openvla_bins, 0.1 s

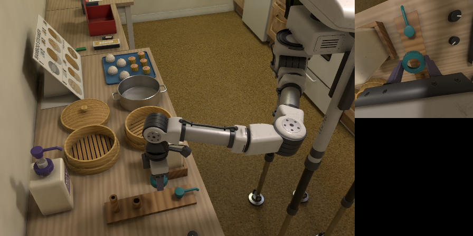R -59 193 1016, 0 74 67, 20 66 -73, 53. Base. Camera 1745, 0 -74 -67

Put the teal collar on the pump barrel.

129 112 121 127 100 101 112 128 128 128
